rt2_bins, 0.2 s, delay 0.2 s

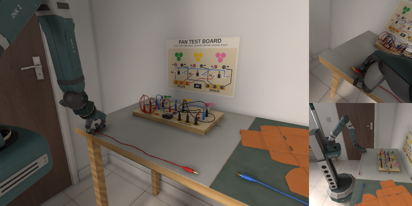R 499 72 0, 8 29 -95, 96 -28 0, 2, tips 18 34 105, 18 60 106, 6 43 74. Base. Camera -124 -415 364, 90 30 -31, 31 -95 -3

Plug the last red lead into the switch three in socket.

0 128 128 127 128 128 128 238 128 128 128 128 128 128 128 128 128 128 128 128
